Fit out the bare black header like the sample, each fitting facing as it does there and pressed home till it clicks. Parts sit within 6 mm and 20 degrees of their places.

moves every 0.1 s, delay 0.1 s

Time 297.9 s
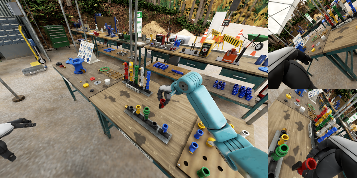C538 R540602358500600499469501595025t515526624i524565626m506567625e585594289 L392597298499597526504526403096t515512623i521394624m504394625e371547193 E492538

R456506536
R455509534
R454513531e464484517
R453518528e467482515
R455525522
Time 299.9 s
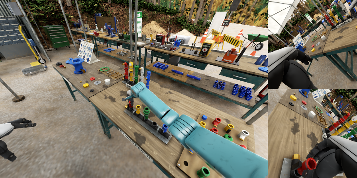C538 R494631381498600500470500595025t515526624i524565626m506567625e547586301 L392598298499597526504526403096t515512623i521394624m504394625e371547194 E492538

hold
hold
R500503500t501511498i499493498m500496499
R500506500t500504500i500498500m500499500
Rt500499500i500501500m500501500
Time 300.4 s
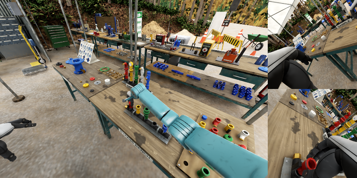C538 R494633381498600500470500595025t514526624i524565626m506567625e547586300 L392598298499597526504526403096t515512623i521394624m504394625e371547194 E492538

Rt500499500m500501500
R500499500t500498500i500502500m500502500
R500496500t500498500i500502500m500502500
R500487500t501495500i500507500m500505500
R501481498t501497500
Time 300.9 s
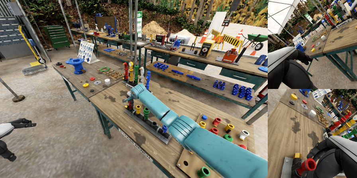C538 R494632381498600500470500595031t514523625i524568626m506570625e547586300 L392598298499597526504526403096t515512623i521394624m504394625e371547194 E492538

R504485490
R508496482500500499500i500501500
R507506485
R503512493
R500513498
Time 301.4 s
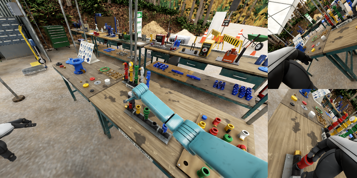C538 R496629376499600501470499595038t515520625i524574626m506573625e551590298 L392598298499597526504526403096t515512623i521394624m504394625e371547194 E492538

R502516497
R503518496i499500500m501501501
R503520496
R503521496
hold
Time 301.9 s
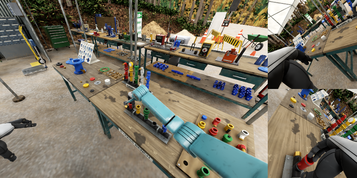C538 R496629377497600504470495595038t515520625i524573625m506572624e552592297 L392598298499597526504526403096t515512623i521394624m504394625e371547194 E492538

Rm501502502
hold
hold
R502507498
R503494499m501503503
R513482498i500499500
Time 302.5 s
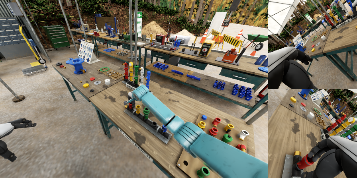C538 R497629376498600503470497595039t515520625i524574626m507574625e552592297 L392598298499597526504526403096t515512623i521394624m504394625e371547194 E492538

R527471495498501499500m500500501e523496505
R540470492m499498499e537497503
R547474492499501500500t500499500i500502500m499500498e542498500
R552480493499502500500t500498500e542499495
R554484493
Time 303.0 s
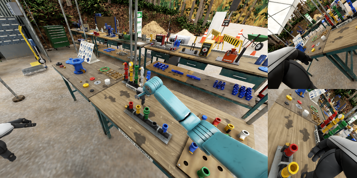C538 R514616372499600500471499596039t515520625i524574625m506574626e566591298 L392597298499597526504526403096t515512623i521394624m504394625e371547193 E492538

R556488493500502500500
R556491493500502499500
R556494493499502499500
R556497493499502500500
R556498493499503500500
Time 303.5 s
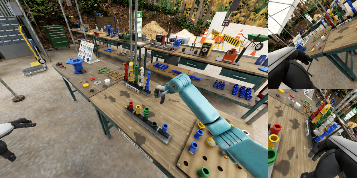C538 R544611369500600500475500597042t515518625i524575625m506575625e587591291 L392598298499597526504526403096t515512623i521394624m504394625e371547193 E492538

R556499492500503500500
R556501491500503500500
R556503491500503500500
R556504490500503500500
R555505489
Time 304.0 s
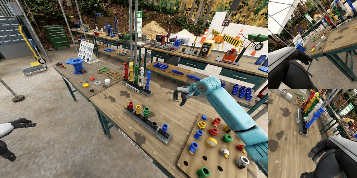C538 R573611364499600500480499598042t515518625i524575625m506575625e605588280 L392598298499597526504526403096t515512623i521394624m504394625e371547194 E492538

R555506487499503499500
R555506487499503499500
R554507486500503500500
R554509484500503500500
R554510483500503500500
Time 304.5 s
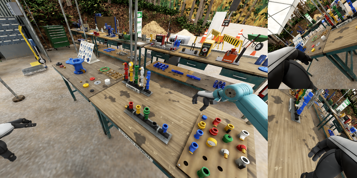C538 R602614357499600500485500599042t515518625i524575625m506575625e618582266 L392598298499597526504526403096t515512623i521394624m504394625e371547193 E492538

R553510482500503500500
R552510481
R552511480500502499500
R551513479499503499500
R551514478
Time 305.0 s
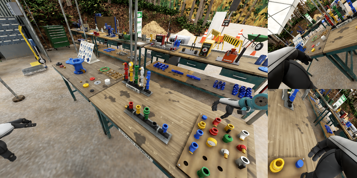C538 R630620347499600500489500599042t515518625i524575625m506575625e625578254 L392598298499597526504526403096t515512623i521394624m504394625e371547194 E492538

R550514478500502500500
R549515477500502500500
R548517475500502499500
R546518476500502499500
R539519479
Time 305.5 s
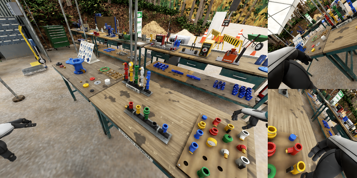C538 R656628335499600500493500600042t515518625i524575625m506575625e626578249 L392598298499597526504526403096t515512623i521394624m504394625e371547193 E492538

R529518484
R516511491499501499500
hold
hold
R500500500
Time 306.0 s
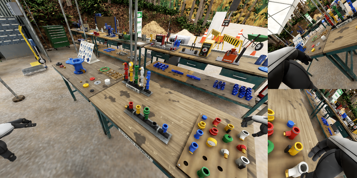C538 R667634329500600500494500600042t515518625i524575625m506575625e625578252 L392598298499597526504526403096t515512623i521394624m504394625e371547194 E492538

hold
hold
R500509500
R500517500
R499519500
R500516500t500504500i500497500m500497500
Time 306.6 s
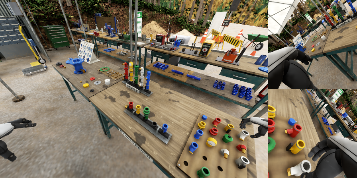C538 R667638329500600500494500600042t515518625i524575625m506575625e625579253 L392598298499597526504526403096t515512623i521394624m504394625e371547194 E492538

R500512500t500507500i500495500m500495500
R500508500i500495500
Rt500506500i500495500m500495500
Rt500505500i500495500m500495500
R500500500t500505500i500495500m500495500
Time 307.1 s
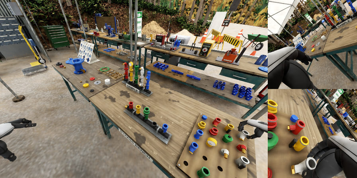C538 R667643329500600500494500600028t515526625i524569626m506569625e623581255 L392598298499597526504526403096t515512623i521394624m504394625e371547194 E492538

Rt500503499i500499500m500499500
Rt501508498i500497499m500498499
Rt501513496i499495498m500496498
Rt501514496i499493498m500494498
Rt501514496i499492498m500493498
hold
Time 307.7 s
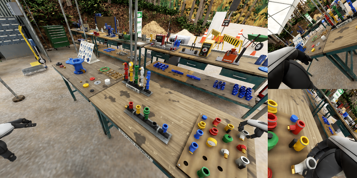C538 R667643329500600500494500600025t515528624i524568625m506568625e623581255 L392598298499597526504526403096t515512623i521394624m504394625e371547194 E492538

R500491500
R499476501
R491465501
R477461503
R464465504
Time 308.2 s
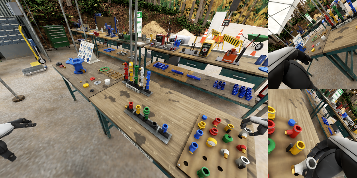C538 R665634330500600500494500600025t515528624i524568625m506568625e625578251 L392598298499597526504526403096t515512623i521394624m504394625e371547193 E492538

R456471506
R452477507
R449480507
R448484507
R447486507
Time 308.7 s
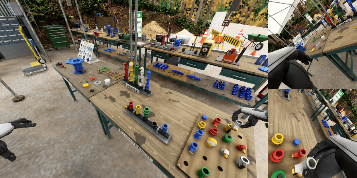C538 R643620332501600500495501600025t515528624i524568625m506568625e626578241 L392598298499597526504526403096t515512623i521394624m504394625e371547194 E492538

R447488507
R447489507
R447491507
R447492507
R447493507
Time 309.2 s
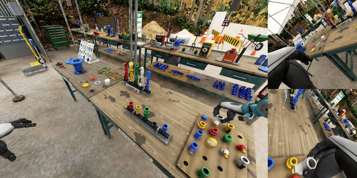C538 R615614336500600499494501600025t515528624i524568625m506568625e626579242 L392598298499597526504526403096t515512623i521394624m504394625e371547194 E492538

R447494507
R447495507
R446497507
R446498507
R446499507
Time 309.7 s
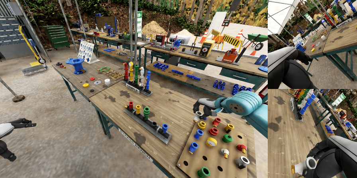C538 R587611339500600499495501600025t515528624i524568625m506568625e624579254 L392598298499597526504526403096t515512623i521394624m504394625e371547194 E492538

R446501507
R446503507
R446505507
R446507507
R448511506501500501500
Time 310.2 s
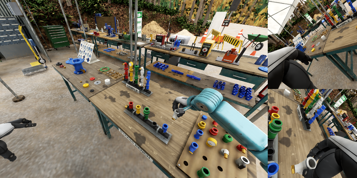C538 R558612343500600499495501600025t515528624i524568625m506568625e609590272 L392598298499597526504526403096t515512623i521394624m504394625e371547194 E492538

R450516506
R458522505
R471526503
R484523501
R494512500
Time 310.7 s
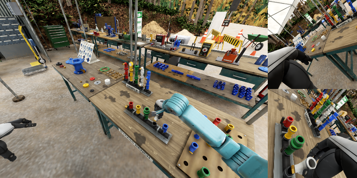C538 R535621346500600500495500600025t515528624i524568625m506568625e591599279 L392598298499597526504526403096t515512623i521394624m504394625e371547194 E492538

hold
hold
R501506500
R502512500500500499500
R502513500t502513497m500493497
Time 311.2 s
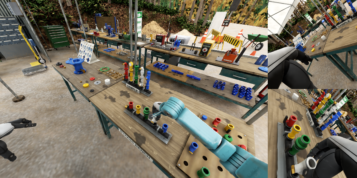C538 R534625346499600500495500600025t515528624i524568625m506568625e590600278 L392598298499597526504526403096t515512623i521394624m504394625e371547194 E492538

R501511500
R500510500
R500508500
R500504500
hold
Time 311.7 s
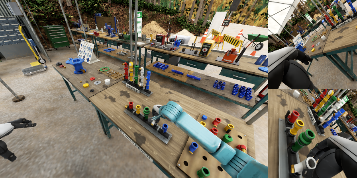C538 R534631346500600500495500600025t516527624i524568625m507567625e590601276 L392598298499597526504526403096t515512623i521394624m504394625e371547194 E492538

hold
R500504500t500507498i499496499m500497499
R500506500t499500500i500499500m500499500
R500505500t500499500i500501500m500501500
Rt500499500i500502500m500502500
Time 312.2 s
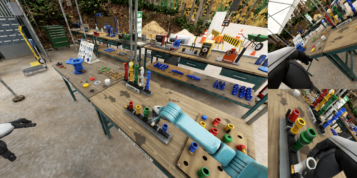C538 R534633346500600500495500600027t516526625i524568625m507568625e590602275 L392598298499597526504526403096t515512623i521394624m504394625e371547194 E492538

R500499500t500499500i500503500m500503500
R500496500t500498500i500503500m500503500
R500486500t500495500i500504500m500504500
R500479498i500502500
R500484489
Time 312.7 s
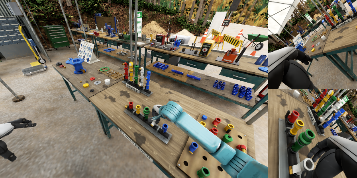C538 R534629346500600500495500600035t516522625i524573625m507572625e590602276 L392598298499597526504526403096t515512623i521394624m504394625e371547194 E492538

R500495481
R500506484499500501500
R501512493
R501513498
R501515497
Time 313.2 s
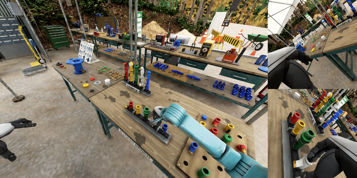C538 R534628341499600501495499600037t515520625i524572625m507573625e592602274 L392598298499597526504526403096t515512623i521394624m504394625e371547194 E492538

R502517496i500502500
R502519496
Ri499502501m500502502
hold
R502518496495500498500i499503502
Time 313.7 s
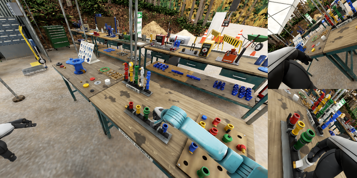C538 R534629341498600504495496600037t515520625i524572624m506572624e593603272 L392598298499597526504526403096t515512623i521394624m504394625e371547194 E492538

Rm500503503
hold
R502512498i500504502
R501500500
R503485502m500503502
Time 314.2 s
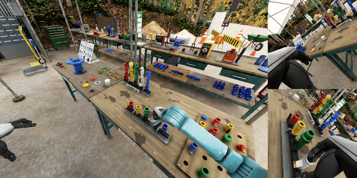C538 R534628341499600503494497600038t515520625i524573626m506573625e593603272 L392598298499597526504526403096t515512623i521394624m504394625e371547194 E492538

R508467503
R518458502499498500500i500499499m500499499
R532462503i500498499
R544471505499497500500t500498500i500500499m500500499e534477498
R551481506499497500500
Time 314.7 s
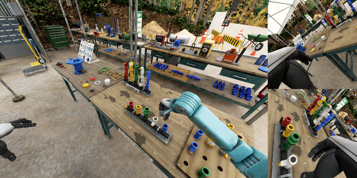C538 R544612341499600500492500600039t516520625i524574626m506574626e597597277 L392598298499597526504526403096t515512623i521394624m504394625e371547194 E492538

R554489506500497500500
R556495506500496500500
R556500506500496500500
R556504506500496500500
R556506506500496499500
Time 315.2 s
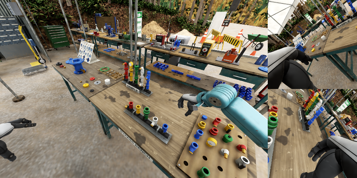C538 R573608345499600500485500599042t515518625i524575626m506575626e616585267 L392597298499597526504526403096t515512623i521394624m504394625e371547193 E492538

R556508506500496499500
R555510506500496500500
R555512506500496500500
R554514506500496499500
R553516506500496499500
